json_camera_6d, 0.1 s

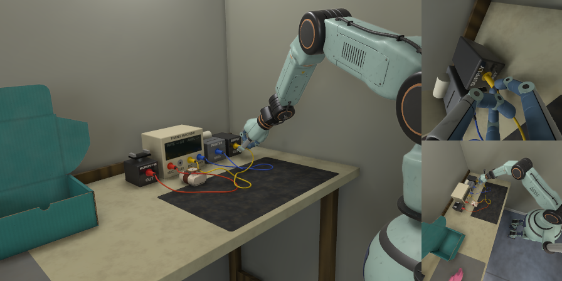R 113 18 1318, -48 52 71, 47 83 -29, 20, tips 0 28 102, 8 10 142, -8 10 142. Base. Camera 391, -5 -97 -24
{"arm": {"position": [0.113, 0.018, 1.318], "rotation": [0.736, -0.195, 0.648, 0.473, 0.833, -0.287], "gripper": 0.020, "thumb": [0.000, 0.028, 0.102], "index": [0.008, 0.010, 0.142], "middle": [-0.008, 0.010, 0.142]}, "base": [0.000, 0.000, 0.000]}

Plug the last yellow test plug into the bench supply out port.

{"arm": {"position": [0.100, 0.011, 1.331], "rotation": [0.735, -0.198, 0.649, 0.471, 0.838, -0.278], "gripper": 0.009, "thumb": [0.000, 0.029, 0.102], "index": [-0.009, -0.003, 0.130], "middle": [0.009, -0.003, 0.130]}, "base": [0.000, 0.000, 0.000]}
